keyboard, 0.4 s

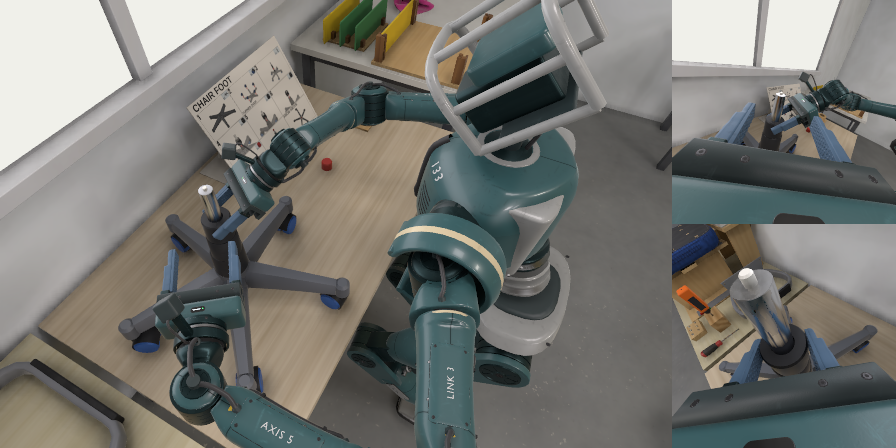R -235 652 511, -73 56 -39, -47 1 88, 57. L -200 536 355, -18 3 98, 98 0 18, 78. Base. Camera 955, 0 79 61, 100 0 0

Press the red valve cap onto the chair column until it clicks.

R> r1 z26
